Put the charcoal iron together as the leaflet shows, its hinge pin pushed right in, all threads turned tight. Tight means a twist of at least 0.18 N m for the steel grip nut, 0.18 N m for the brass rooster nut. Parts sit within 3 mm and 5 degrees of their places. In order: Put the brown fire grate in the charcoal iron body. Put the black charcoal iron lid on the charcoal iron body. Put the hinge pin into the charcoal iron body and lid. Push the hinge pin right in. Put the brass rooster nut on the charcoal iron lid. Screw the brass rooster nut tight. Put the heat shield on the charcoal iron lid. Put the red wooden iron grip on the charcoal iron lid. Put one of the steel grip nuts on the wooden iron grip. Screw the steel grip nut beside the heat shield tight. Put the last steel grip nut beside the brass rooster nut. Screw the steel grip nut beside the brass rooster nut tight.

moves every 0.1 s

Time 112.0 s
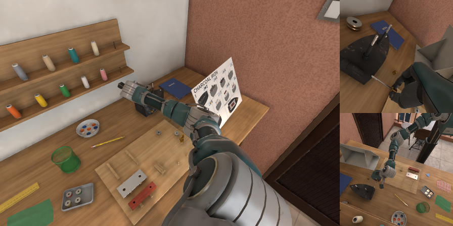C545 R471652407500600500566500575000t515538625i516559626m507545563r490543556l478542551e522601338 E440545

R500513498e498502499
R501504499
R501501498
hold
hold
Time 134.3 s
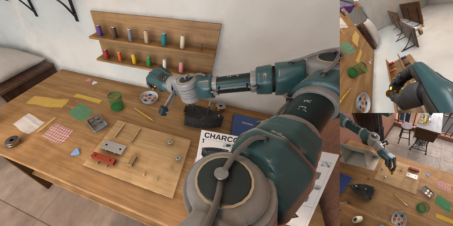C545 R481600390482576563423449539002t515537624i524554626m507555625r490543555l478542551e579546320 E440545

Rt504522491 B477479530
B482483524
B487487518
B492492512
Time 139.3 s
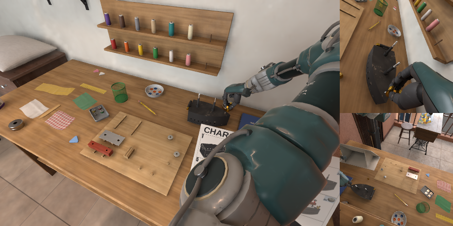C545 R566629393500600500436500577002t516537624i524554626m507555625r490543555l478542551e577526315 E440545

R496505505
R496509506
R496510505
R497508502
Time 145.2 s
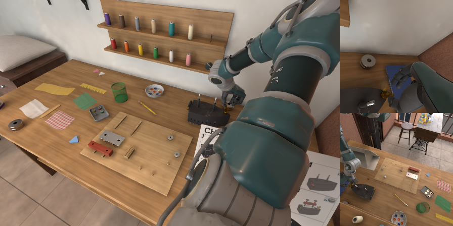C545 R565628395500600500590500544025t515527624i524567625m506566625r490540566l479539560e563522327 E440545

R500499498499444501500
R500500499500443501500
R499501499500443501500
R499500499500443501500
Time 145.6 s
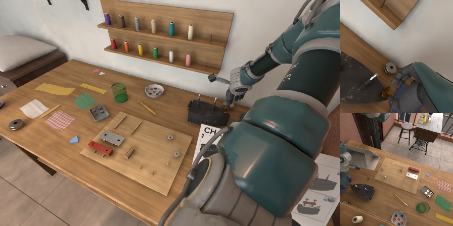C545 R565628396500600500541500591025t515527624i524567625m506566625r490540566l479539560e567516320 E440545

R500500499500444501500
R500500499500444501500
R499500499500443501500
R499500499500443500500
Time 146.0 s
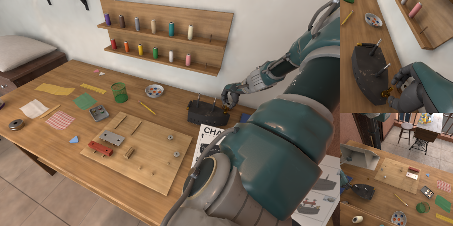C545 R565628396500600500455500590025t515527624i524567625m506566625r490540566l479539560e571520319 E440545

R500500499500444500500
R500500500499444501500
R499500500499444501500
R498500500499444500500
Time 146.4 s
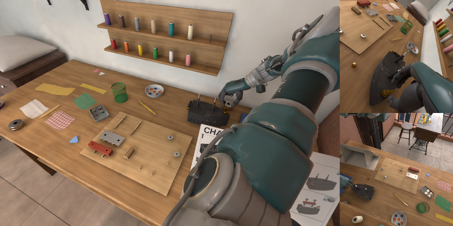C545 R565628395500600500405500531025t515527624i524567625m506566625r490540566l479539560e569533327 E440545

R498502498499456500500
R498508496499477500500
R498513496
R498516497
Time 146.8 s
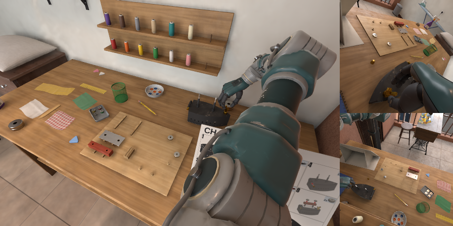C545 R565631394500600500400500492025t515527624i524567625m506566625r490540566l479539560e565544333 E440545

R498516498500500500500
R498513498
R499507499
hold
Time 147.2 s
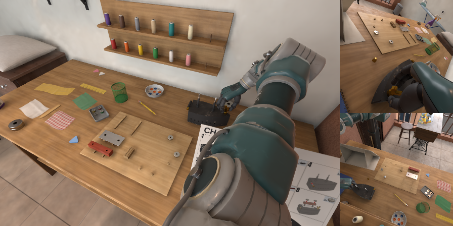C545 R565637394500600500400500492025t515527624i524567625m506566625r490540566l479539560e564548334 E440545

hold
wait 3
R498499497
hold
hold
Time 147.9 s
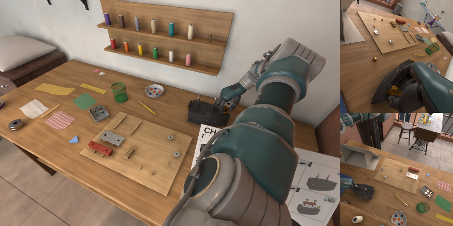C545 R565637394500600500400500492025t515527624i524567625m506566625r490540566l479539560e564547334 E440545

R499499498
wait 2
Rt500503500i500495500m500495500
R499499499500499500500
Rt500503500i500495500m500495500
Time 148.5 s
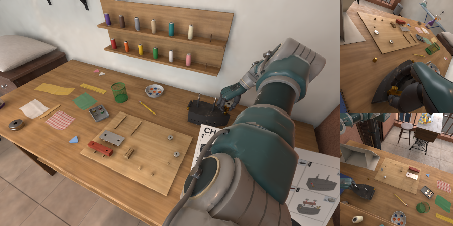C545 R565636395500600500400500491018t515529624i524563625m506562625r490540566l479539560e564548334 E440545

Rt500503500i500495500m500495500
Ri500495500m500495500
Rt500503500i500495500m500495500
Rt500503500i500495500m500495500
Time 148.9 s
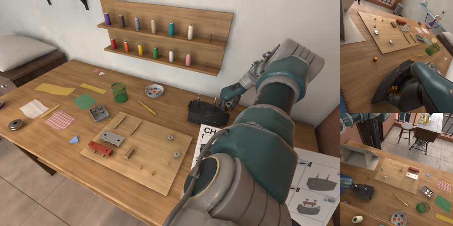C545 R565637394500600500400500491009t515532624i524557626m507557625r490540566l479539560e564548334 E440545

Rt500503500i500495500m500495500
Rt500503501i500494500m500500499
Rt500504500i500499499m500501499
Rt500504498i499497498m499496498
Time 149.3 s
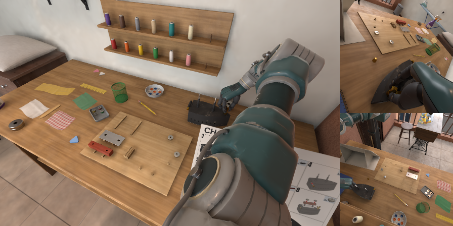C545 R565636395500600500400500491006t515535625i525555626m507556625r490540566l479539560e564548335 E440545

Rt501512495i497492496m499491497r500500498l500501498
Rt502519492i497487495m499488495r500500497l501500497
R500499498500503500500t502520492r500500497l501501497
R500499499501516500500m499489495r500500497l501501497
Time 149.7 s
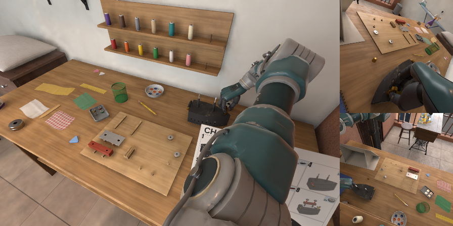C545 R565637394500600500400500494003t515536623i525553625m506554625r490540563l479539557e564548334 E440545

R500499498501531499500r500500497
R500499498501540499500r500500497l500500498e515472481
R500499498500541500500r500500497l500500498
R499499498500541500500
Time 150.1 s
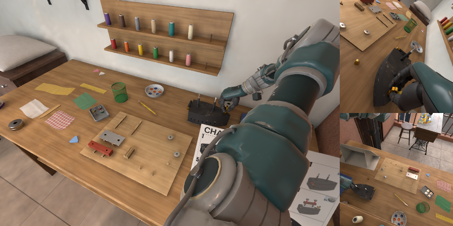C545 R564636395500600500411500545003t514536623i525553625m506554625r490540559l479540554e569537328 E440545

R499499498500541500500r500501497l500501498
R499499498500542499500
R499499497501542499500
R499498497501541499500t504520493m500488494r499501499l500501499
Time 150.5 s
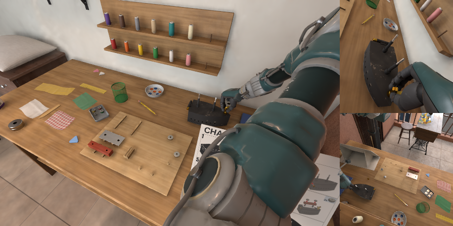C545 R564636395500600500450500587002t514536623i525553625m506555626r490541557l479541552e572527321 E440545

R499498497500541500500
R499498497500541500500
R499499497500541500500t505519492m498487493r500501499l500500499
R498499497500541500500e506508498
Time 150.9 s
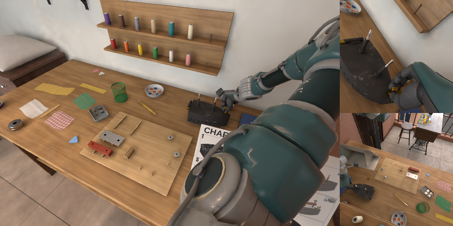C545 R564636395500600500504500600002t515537624i525553625m507556626r490542556l478542551e575526316 E440545

R498498498500542499500
R498498498500542499500
R499498498500541499500
R499498498501541499500
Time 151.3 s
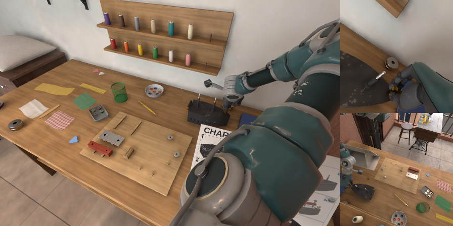C545 R565637395500600500558500582003t515537623i525553625m506555626r490542556l478542551e575530318 E440545

R498498498500541499500
R498498498500541500500
R498497498500541500500
R498497499500542500500
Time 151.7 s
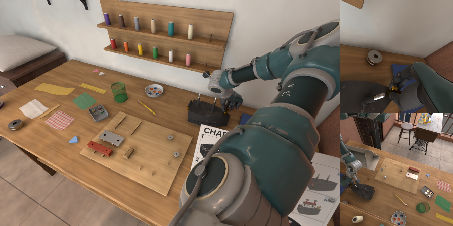C545 R565637395500600500593500538003t515537623i525553626m506555626r490542556l478542551e572536325 E440545

R498497499500539499500i496488495m499486493r500501500
R498497499500525500500
R497497499500511500500
hold
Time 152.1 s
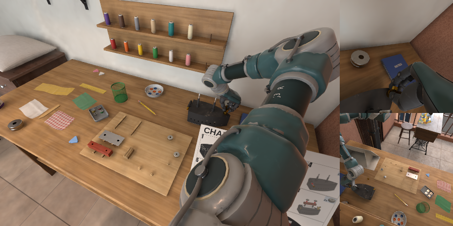C545 R565637395500600499600500508002t516536623i525554626m503554625r490543556l478542551e568541329 E440545

hold
Rt502514495i496490496m502489494
Rt501505499i499497499m501497499
Rt500499500i501500500m499500500
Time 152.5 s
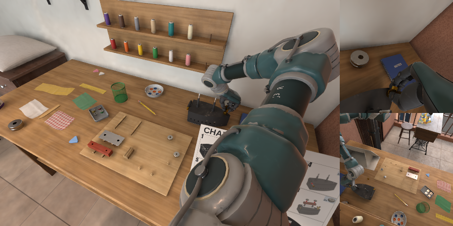C545 R565637395501600499600499508004t516536624i525555626m505555626r490543556l478542551e568541330 E440545

Rt500499500i501501500m498501500
Rt500498499i500501499m499501499
Rt500497500i499501499m500501499
R498500500t500494500i500505499m500506499r500499501l500499501
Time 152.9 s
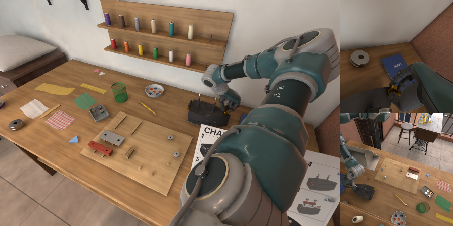C545 R565636395500600499600500508010t516534623i526559626m503558626r490543556l478542551e568541330 E440545

Rt499491501i499511499m500510499r500500503
Rt499494501i499512499m502510499r500499504l501498505
Ri498506500m503505500r500497504l501499504
Ri499500500r500498506l501498504
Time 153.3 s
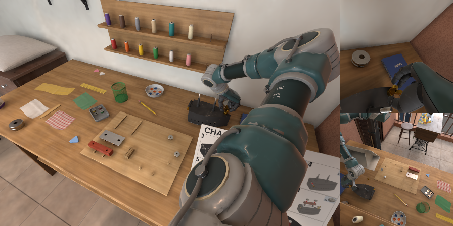C545 R565636395500600499600500508027t515527624i524569625m505568625r490541560l478540555e568542330 E440545

Rm501499500l501499503
Ri500498500
R500494499r500500502l500500502
R500489499
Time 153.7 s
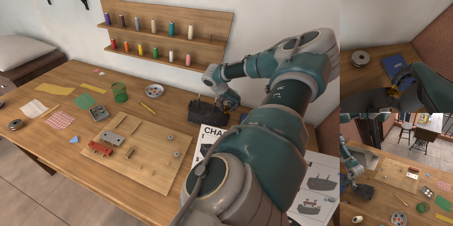C545 R565635395500600499600500508025t515526624i524567625m506567625r490540565l479539558e569541330 E440545

R500485499l500500501
R499484499r500500501l500500501
R499484499m501500500
R500486499500496500500
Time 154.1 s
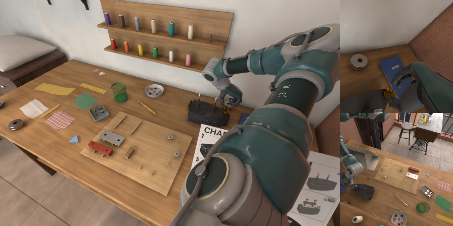C545 R565629395500600500600500508025t515526624i524567625m506567625r490540566l478539559e570539328 E440545

R500492499500477500500
R500497499500456501500
R500499497500444501500e517476473
R500499497500441501500
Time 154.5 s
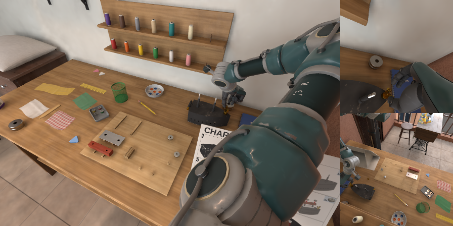C545 R565628396500600500584500555025t515526624i524567625m507567625r490540566l478539559e575531320 E440545

R499500498500441501500
R500501499499444501500
R500500499500456501500
R500499499500470500500
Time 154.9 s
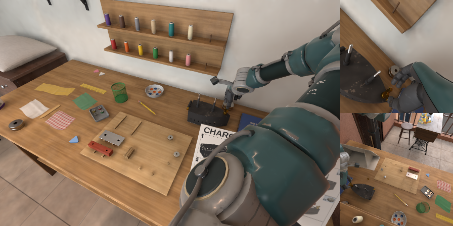C545 R565628396500600500520500598025t515526624i524567625m507567625r490540566l478539559e578524313 E440545

R499500498500479501500
R499500498500482501500
R500500499501482501500
R499499500501481500500
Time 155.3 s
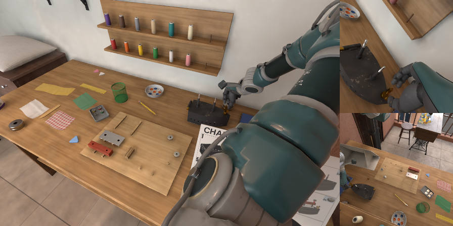C545 R565628396500600500493500600025t515526624i524567625m507567625r490540566l478539559e572518316 E440545

R499500501501472500500e459492533
R499501500500458500500
R499501498499447501500
R500500497498443501500
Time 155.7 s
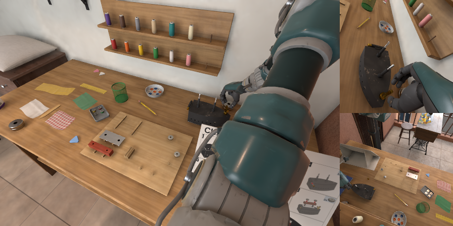C545 R565628396501600501446499584025t515526624i524567625m507567625r490540566l478539559e560518327 E440545

R500500497499442501500
R499500498499441501500
R498500499499441501500
R498500500499441501500
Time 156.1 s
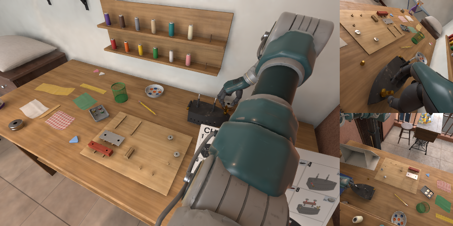C545 R565628396500600500400500508025t515526624i524567625m507567625r490540566l478539559e559534334 E440545

R499503498499456500500
R500508495500478500500
R499512494
R499516495
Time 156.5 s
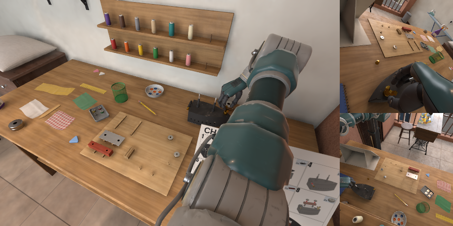C545 R565632394500600500403500478025t515526624i524567625m507567625r490540566l478539559e559546338 E440545

R498516498
R498513499
R499507499500500500500
hold
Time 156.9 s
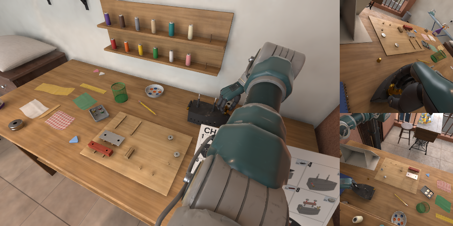C545 R565637395500600500402500478025t515526624i524567625m507567625r490540566l478539559e558550338 E440545

hold
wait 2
R499498499
R498497499500501500500
R498497499500502500500
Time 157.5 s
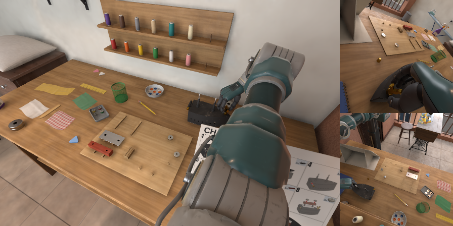C545 R565636395500600500402500478025t515526624i524567625m507567625r490540566l478539559e558551338 E440545

R498496499501503499500e504502499
R498496500501503499500e506502496
R498495500501503499500e507502496
R498496499500504499500e506503498
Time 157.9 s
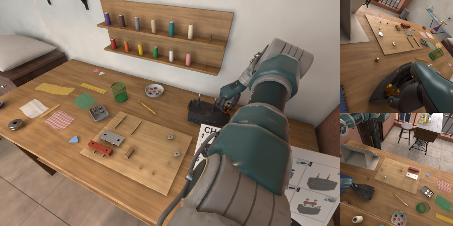C545 R565635395501600501402501482025t515526624i524567625m507567625r490540566l478539559e561548337 E440545

R499497498500505500500e507504497
R499498498500505500500e507505497
R500499498500505500500e507505494
R499501497500505500500e508506494
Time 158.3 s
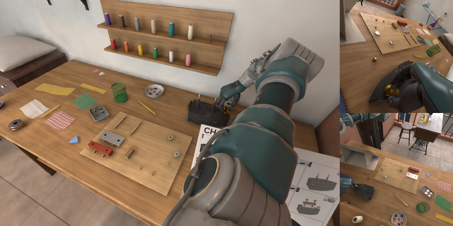C545 R565635395501600500401501489025t515526624i524567625m507567625r490540566l478539559e564548334 E440545

R500501497500505500500e507506495
R499502496500504501500e505507497
R499502496500503501500e504507497
R498503496500503501500e503507498
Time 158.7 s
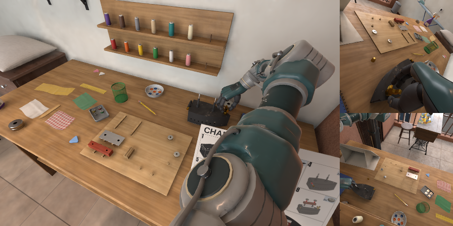C545 R565636395500600500400500495025t515526624i524567625m507567625r490540566l478539559e568548332 E440545

R498502497e502507499
hold
R498499498500501500500
hold
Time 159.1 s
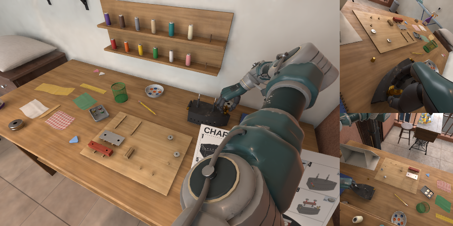C545 R565637394500600500400500497025t515526624i524567625m507567625r490540566l478539559e569549330 E440545

hold
hold
R499500498t500505500i500496500m500496500
R499500497m500495500
Rt500505500i500496500
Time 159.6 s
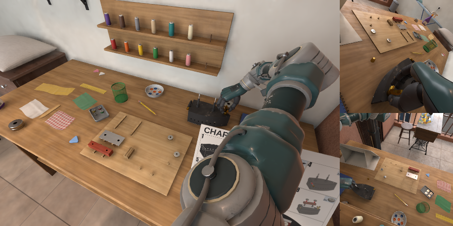C545 R565637394500600500400500497019t515530624i524564625m507564625r490540566l478539559e570549330 E440545

Rt500505500i500495500m500495500
Rt500504500m500495500
Rt500504500i500495500m500495500
Rt500505500i500495500m500495500
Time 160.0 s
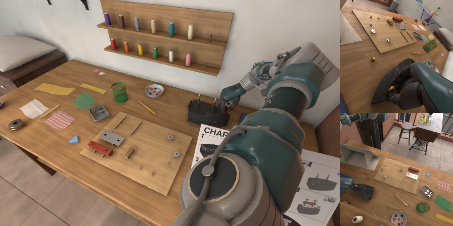C545 R565637394500600500400500497008t515535625i524558625m507558625r490540566l478539559e570549330 E440545

Rt500505500i500495500m500495500
Rt500499500i500495500m500495500
R499499498t500503499i499499500m499499499
Rt501512496i498496498m499496497r500500499l501501499
Rt502521492i498493496m499492495r500500497l501501498
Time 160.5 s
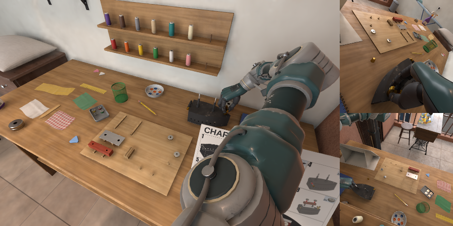C545 R565637394500600500400500497005t515536625i524555626m506556625r490540566l479539559e570549330 E440545

Rt503525490i498489495m499489494l501501497
R498499499500503500500r500500497
R498498498500514500500t502522491r500500497l500500498
R498498498500527500500r500500497l500500498
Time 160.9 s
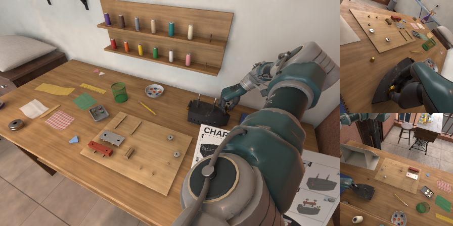C545 R565637394500600500400500504003t515537624i524555625m506556625r490540562l479540556e571547329 E440545

R498498498501535500500r500500497l500500498
R498498498501537499500
R498498498500537499500t503523491r500501497l500501498
R498498498500537500500
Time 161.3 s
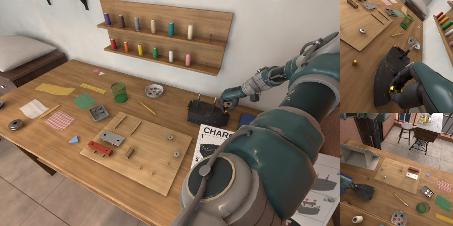C545 R564637394500600500414500551003t514538624i524554625m506556625r490540559l479540554e576537321 E440545

R498498498501537500500
R498498498501537500500r500501498l500501498
R498498498500537500500
R498498499500537500500
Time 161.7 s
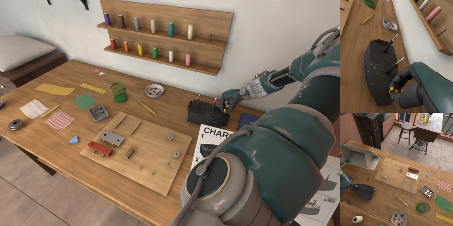C545 R564637394500600500451500587002t513538624i524554625m506557625r490541557l478541551e577530317 E440545

R498498499500537499500t505522491m499487494r499501499
R499498498500537499500
R499498498500537499500
R499498498500537500500e478490517
